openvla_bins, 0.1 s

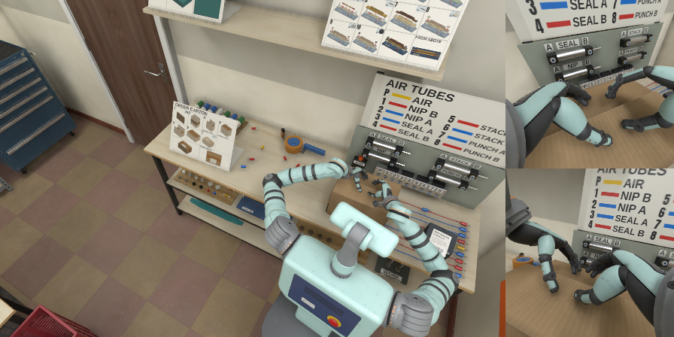R 531 90 1328, -38 2 92, 47 -86 21, 38, tips 14 17 104, 18 68 105, 3 68 105. L 502 68 1357, 54 76 37, -52 65 -56, 69, tips 13 3 104, 17 -81 105, 4 -76 105. Base. Camera 1323, -4 -64 -77

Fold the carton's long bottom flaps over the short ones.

128 130 130 127 127 128 142 127 126 128 128 128 128 128 128 128 128 130 131 133 130 126 220 128 128 128 128 128 128 128 127 128 128 128 128
